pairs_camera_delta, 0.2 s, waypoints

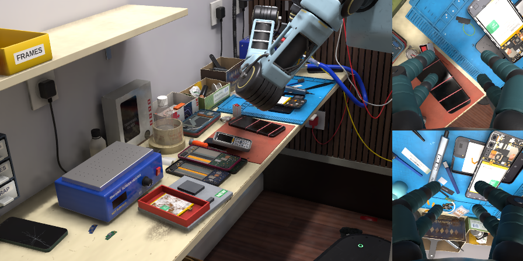R 311 -230 1696, -11 88 46, -27 42 -87, 42, tips 19 -29 132, 19 29 132, -19 29 131, -19 -30 131. L 192 -145 1563, -1 78 63, 97 -15 20, 58, tips 18 37 133, 19 -37 132, -19 -37 132, -19 37 132. Base. Camera 645, -5 -91 -42

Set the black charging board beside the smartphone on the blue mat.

R: grip=+1 thumb thumb_x=+0 thumb_y=+0 thumb_z=+0 index index_x=+0 index_y=+0 index_z=+0 middle middle_x=+0 middle_y=+0 middle_z=+0 ring ring_x=+0 ring_y=+0 ring_z=+0 | L: position x=+0 y=+0 z=+0 grip=+52 thumb thumb_x=+0 thumb_y=+27 thumb_z=-1 index index_x=+0 index_y=-29 index_z=-1 middle middle_x=+0 middle_y=-29 middle_z=-1 ring ring_x=+0 ring_y=+29 ring_z=-1 | base forward=+0 left=+0 turn_left=+0.0
